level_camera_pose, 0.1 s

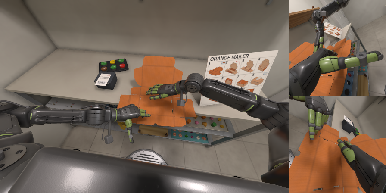R 103 484 325, 0 100 4, -89 -2 45, 27, tips 56 104 74, 27 143 97, 5 148 108, -18 144 98, -40 123 85. L -30 498 210, 34 93 11, -86 36 -36, 75, tips 118 2 55, 21 -106 124, 6 -70 124, -10 -40 66, -21 -39 60. Base. Head 8 54. Camera 1407, 0 81 59, 100 0 0
R526621331500600504411498545027t500500500i500500500m500500500r500500500l500500500 L493625302534593511414536464075t500500500i500500500m500500500r500500500l500500500 B500500500 E500500

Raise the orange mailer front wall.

R526617335503600501406502533029m499505494 L493625302535593512414537465076
